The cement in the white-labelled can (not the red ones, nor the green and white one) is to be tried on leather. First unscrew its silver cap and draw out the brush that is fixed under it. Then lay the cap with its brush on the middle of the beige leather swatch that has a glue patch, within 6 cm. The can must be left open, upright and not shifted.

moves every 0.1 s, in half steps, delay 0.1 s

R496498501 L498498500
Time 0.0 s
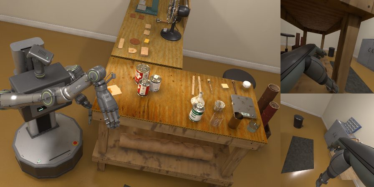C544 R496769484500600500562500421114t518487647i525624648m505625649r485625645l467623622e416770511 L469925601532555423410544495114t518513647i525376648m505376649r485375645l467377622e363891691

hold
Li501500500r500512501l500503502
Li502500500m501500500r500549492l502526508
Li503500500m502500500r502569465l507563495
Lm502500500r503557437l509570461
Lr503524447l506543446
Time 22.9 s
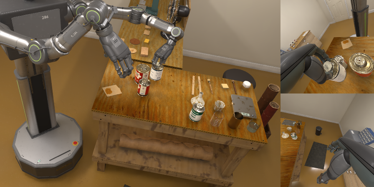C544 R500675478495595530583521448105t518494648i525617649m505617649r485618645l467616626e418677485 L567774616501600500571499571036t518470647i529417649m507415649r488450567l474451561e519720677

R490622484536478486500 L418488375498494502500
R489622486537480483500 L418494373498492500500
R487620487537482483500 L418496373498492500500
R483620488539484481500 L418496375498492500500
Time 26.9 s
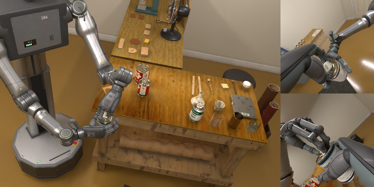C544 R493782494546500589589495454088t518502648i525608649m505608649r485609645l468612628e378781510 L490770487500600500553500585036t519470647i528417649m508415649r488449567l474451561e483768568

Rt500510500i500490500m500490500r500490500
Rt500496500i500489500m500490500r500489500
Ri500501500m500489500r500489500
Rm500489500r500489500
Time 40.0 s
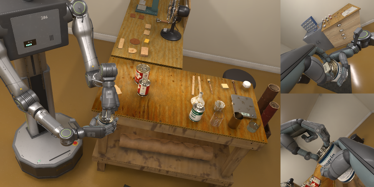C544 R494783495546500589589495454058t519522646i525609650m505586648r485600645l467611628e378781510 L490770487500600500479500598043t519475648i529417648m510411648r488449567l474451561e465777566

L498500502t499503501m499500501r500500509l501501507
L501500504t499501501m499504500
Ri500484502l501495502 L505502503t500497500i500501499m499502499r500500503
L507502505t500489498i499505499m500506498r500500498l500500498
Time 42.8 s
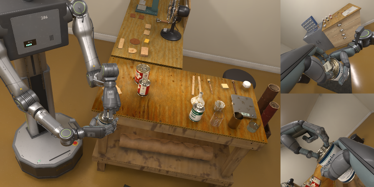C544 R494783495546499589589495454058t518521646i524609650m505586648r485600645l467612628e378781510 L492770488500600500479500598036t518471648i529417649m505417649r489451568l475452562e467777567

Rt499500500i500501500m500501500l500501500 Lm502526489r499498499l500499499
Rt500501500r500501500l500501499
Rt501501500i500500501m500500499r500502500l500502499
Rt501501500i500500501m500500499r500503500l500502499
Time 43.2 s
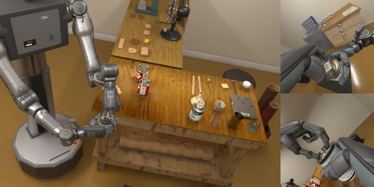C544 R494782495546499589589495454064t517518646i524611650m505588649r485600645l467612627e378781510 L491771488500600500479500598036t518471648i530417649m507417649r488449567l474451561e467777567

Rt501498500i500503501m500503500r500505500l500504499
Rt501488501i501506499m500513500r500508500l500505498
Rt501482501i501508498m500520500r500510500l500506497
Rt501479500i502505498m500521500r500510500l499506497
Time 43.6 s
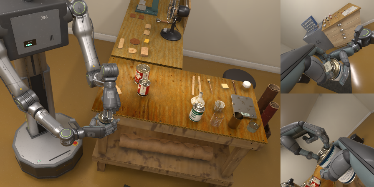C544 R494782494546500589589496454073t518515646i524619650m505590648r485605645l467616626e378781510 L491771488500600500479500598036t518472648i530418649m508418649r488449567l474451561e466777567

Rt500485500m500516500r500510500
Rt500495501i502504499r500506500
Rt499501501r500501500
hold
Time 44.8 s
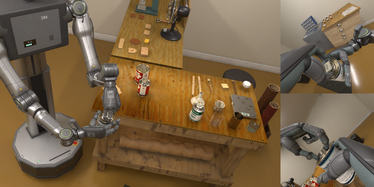C544 R493782493545500589589496455108t518495648i526623649m505617649r485618645l466620624e378781509 L492771489500600500479500598036t517471648i530418649m508417649r488449567l474451561e467777568

R458498434i499502499 L560494599500504500500
R459498429 L567496616500506500500
R460496431 L573496623500506500500
R464496441i500504499 L574496629500508502500t509449477
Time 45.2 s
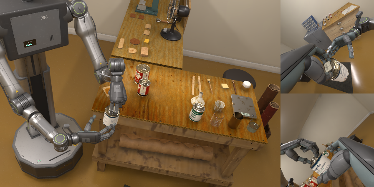C544 R487782484546500589589495454107t518495648i525620650m505617649r485618645l467618625e374780502 L501771503501600500481500598036t516471648i530418649m508417649r488449567l474451561e480779582

R471496453 L576496628500508502500
L577494630500508502500
L575494631500508502500
R493498497 L575494631500508502500
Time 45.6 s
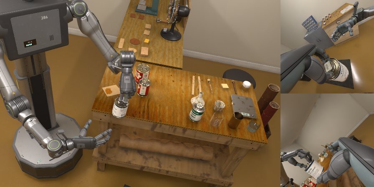C544 R483782475546500589589495454108t518494648i525623649m505617649r485618645l467618625e372778495 L513771523501600500485500599036t518471648i530418649m508417649r488449567l474451561e499775609

L574496629500508502500
L574496629500508500500
L574494627500508500500
L574494627500508500500
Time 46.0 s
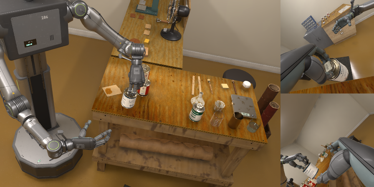C544 R483782475546500589589495454108t518495648i525623649m505617649r485618645l467618625e372778495 L525771543500600500490500600036t518471648i530418649m508417649r488449567l474451561e512761640

Ri500501500 L576494626500508500500
Ri500499500 L576494628500508500500
L576494628500508500500i494528490
Ri500498501 L576494628500508500500
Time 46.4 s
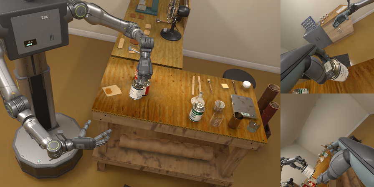C544 R483782475546500589589495454108t518495648i525623649m505617649r485618645l467618625e372778494 L537771564501600500495500600036t518471648i530418649m508417649r488449567l474451561e516741667

L576494626500508500500
Ri500497501 L576494626500508500500
Ri500497500 L576494626500508500500
Ri500497500 L576494628500508498500
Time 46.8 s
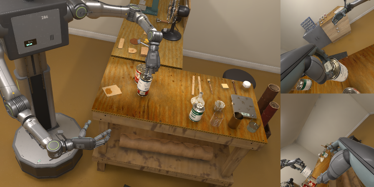C544 R483782475546500589589495454107t518495648i525621649m505617649r485618645l467618625e372778494 L549771584500600500501500600036t519472648i528417649m508417649r488449567l474451561e515718685

Ri500498500 L576494628500508498500
Ri500499500 L576494628
L574506625502506500500
L568528618502508500500
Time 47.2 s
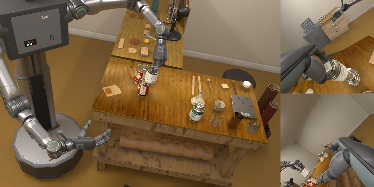C544 R483782475546500589589495454105t518495648i525617650m505617649r485618645l467618625e372777494 L560771602500600499505501600036t519472648i528417649m508417649r488449567l474451561e512700693

L555556598502508500500
L537584572502508500500
L518602543502506500500
L502610518502506500500
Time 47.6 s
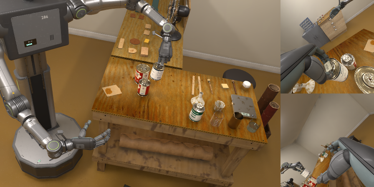C544 R483782475546500589589495454105t518495648i525617650m505617649r485618645l467618625e372777494 L572779621500600499509501600036t519472648i528417649m508417649r488449567l474451561e511705694

L493612504
L485610497502504500500
L483600498
L483586498
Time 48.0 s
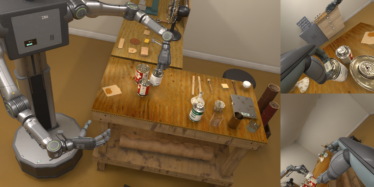C544 R483782475546500589589495454105t518495648i525617650m505617649r485618645l467618625e372778494 L573797623500600500511500599036t519472648i528417649m508417649r488449567l474451561e509724690

L487562499
hold
L494512499
Lt504448476i497528490m499524490
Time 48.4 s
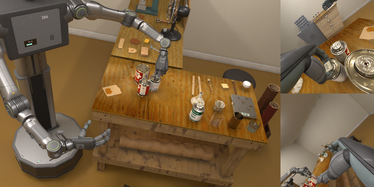C544 R483782475546500589589495454105t518495648i525617650m505617649r485618645l467618625e371777494 L571808623500600500512500599036t520472648i528417649m508418649r488449567l474451561e507734688

L498506500500500500500
hold
hold
hold
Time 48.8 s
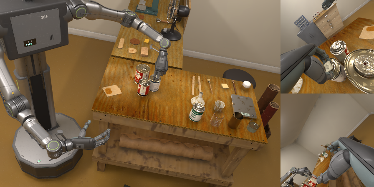C544 R482782475546500589589495454105t518495648i525617650m505617649r485618645l467618625e372777494 L571809623500600500512500599036t519472648i529418649m507418648r488449567l474451561e507734687

hold
R500498498
hold
hold
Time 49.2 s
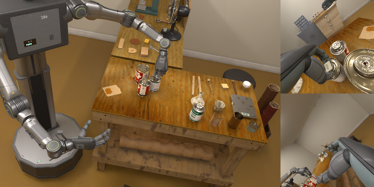C544 R483782474546500589589495454105t518495648i525617650m505617649r485618645l467618625e372777494 L571809623500600500512500599036t519472648i529418649m507418648r488449567l474451561e507734687

L498502500
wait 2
L498504500t503453480i496525492m499521492
L498506500t502457483i496522493m500519493
L498508500t502460485i496521493m500518494
Lt502462487i497520494m500517495
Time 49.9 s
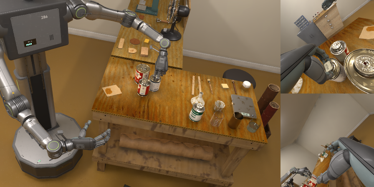C544 R483782474546500589589495454105t518495648i525617650m505617649r485618645l467618625e372777494 L571809623500600500512500599036t519472648i529418649m507418648r488449567l474451561e507734687

L498508500500488500500t502463487i497519494m500516495
L498510500500464500500t502464488i497518495m500515495
L498510502500440500500t502465489i497517495m500514496
L498508502500426500500t502466489
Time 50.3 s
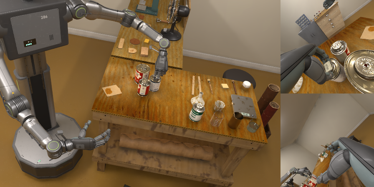C544 R483782474546500589589495454105t518495648i525617650m505617649r485618645l467618625e372777494 L571809623500600500506500600037t517472648i528418649m507418648r488449567l474451561e506734688

L499508504500420500500t505466489
L499510504500418500500t506467490i497516496
L499510506501422496500
L498512509503430493500
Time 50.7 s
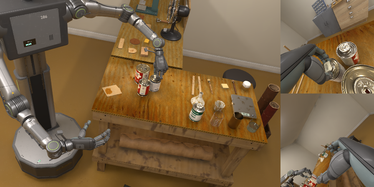C544 R482782474546500589589495454105t518495648i525617650m505617649r485618645l467618625e372777494 L571809622500600501466499594037t516472648i529418649m507417649r488449567l474451561e502729696

L498512511506436490500i498516496m499516495
L498512511508434490500
L496512509505426495500
R498498502 L497510507500412502500
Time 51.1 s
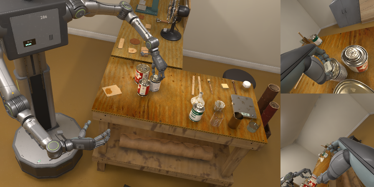C544 R482782474546500589589495454105t518495648i525617650m505617649r485618645l467618625e372777494 L571809623503600502438500578037t516472648i529418649m507417649r488449567l474451561e499727700

L497510505491398506500
L497510503491396506500
L497510505492402502500
L497510503498408500500
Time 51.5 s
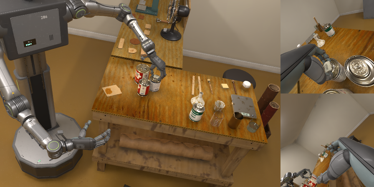C544 R483782474546500589589495454105t518495648i525617650m505617649r485618645l467618625e372777494 L571809623501600501407500536036t515472647i530418649m507417649r488449567l474451561e497732700

L497510503500412500500
L497510503500414502500
L497510503500416502500
L497510503500418502500
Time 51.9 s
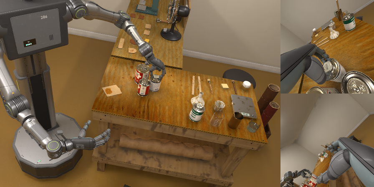C544 R482782474546500589589495454105t518495648i525617650m505617649r485618645l467618625e372777494 L571809623501600499401501488036t516472647i530418649m506417649r488449567l474451561e497743693

L495512503502418502500
L495512503502418502500
L495512503500420502500
L495512503500438502500
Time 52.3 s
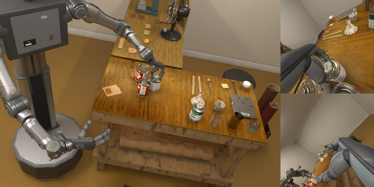C544 R482782474546500589589495454105t518495648i525617650m505617649r485618645l467618625e372777494 L571809623501600499415501447036t516472648i530418649m506417649r488449567l474451561e499754681

L495512503500460502500
hold
hold
hold
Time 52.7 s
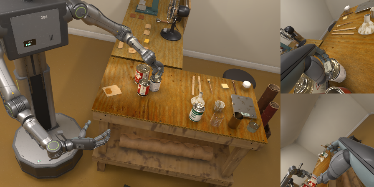C544 R483782474546500589589495454105t518495648i525617650m505617649r485618645l467618625e372777494 L571809623501600500432501426036t516472648i530418649m506417649r488449567l474451561e501758673

hold
L494504501500500502500t503479495i498510498m500510497
L494496501t501495499i499502499m500503499
L494496501t500501500i500499500m500499500
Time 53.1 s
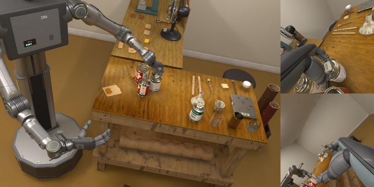C544 R483782474546500589589495454105t518495648i525617650m505617649r485618645l467618625e372777494 L571809623501600500433501426037t516472648i530418649m506417649r488449567l474451561e501758673

L494496501500504502500
L492496502500530500500t500501500
L494496501500560500500i500499500m500499500
L494496501500588500500t500503500i500497500m500497500
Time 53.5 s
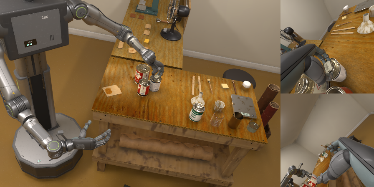C544 R483782474546500589589495454105t518495648i525617650m505617649r485618645l467618625e372777494 L571809623500600500427500431041t516475648i530416649m506416649r488449567l474451561e501757674

L496496501498604500500t501504500i499495500m500494500r500502503l500502504
L496496501498612498500t501503500m501496500r500504504
L496496499498614498500t501501500i499499500m501499500r500502507l501503504
L494494499498612498500t501501500l501501505
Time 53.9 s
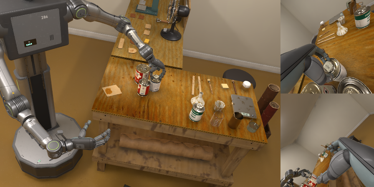C544 R483782474546500589589495454105t518495648i525617650m505617649r485618645l467618625e372777494 L571809623500600501402500480048t517477648i529411649m507411649r488452571l474453564e498747688

L494494499498600498500r500500503
L496494501498588498500t501502501r500500502l500499503
L496494501496578499500r500500502l501500502
L498494502496572499500t500502501r500500502l501500502
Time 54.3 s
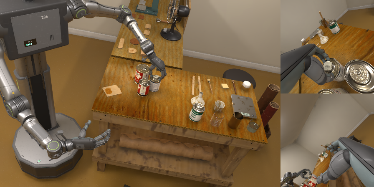C544 R483782474546500589589495454105t518495648i525617650m505617649r485618645l467618625e372777494 L571809622499600501404499528047t518476648i529411649m507411649r488452575l474453568e497733699

L498494502498564498500r500500503
L498494502498558498500
L500494502498554498500t499502500
L500494502498554498500
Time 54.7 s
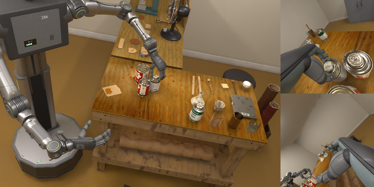C544 R483782474546500589589495454105t518495648i525617650m505617649r485618645l467618625e372777494 L570809623500600501421499562048t519477648i529411649m507411649r488452578l475453570e498727701

L500496502498552498500
L498496500500554498500
L498496500500556498500t499501500
L498496500500556500500
